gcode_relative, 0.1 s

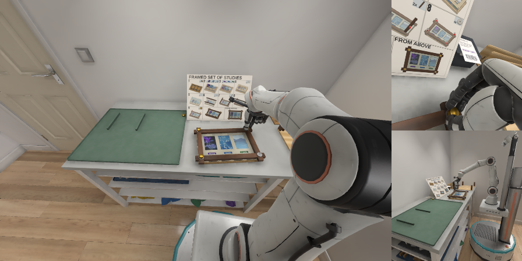R 637 -60 69, 0 1 -100, 86 -51 -1, 11, tips 20 48 177, 34 77 178, 9 84 179, -14 57 88, -30 57 79. Base. Camera 22 168 609, 70 10 -71, 15 -99 0

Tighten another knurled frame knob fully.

G91 G1 X0.0 Y0.0 Z0.0 A-0.2 B0.1 C-7.1 S0.0
M100 (thumb) 0.9 2.8 -1.0
M100 (index) -0.1 -1.0 -0.5
M100 (middle) 0.1 -1.2 -0.8
M100 (ring) 0.0 0.5 -1.3
M100 (little) -0.7 0.6 -1.9
